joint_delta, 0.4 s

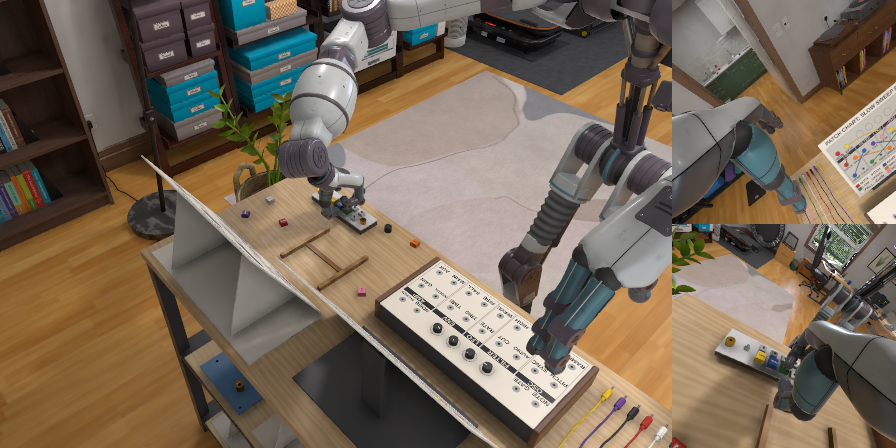R joints 88 37 -97 78 103 -100 -143, 628 -243 37, 0 0 -100, -100 -7 0, 8, tips 24 38 134, 26 78 134, 8 55 93. L joints 99 64 -60 88 73 -80 20, 771 487 483, 0 0 -100, -100 0 0, 119, tips 22 14 152, 30 -130 154, 6 -130 154. Torso joints 534. Base. Camera 1186 669 936, -38 -65 -66, -86 52 -1

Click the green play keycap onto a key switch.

R491492498483492507490500t500500500i500499502m500499500 L501496499495499500499500 B500500500
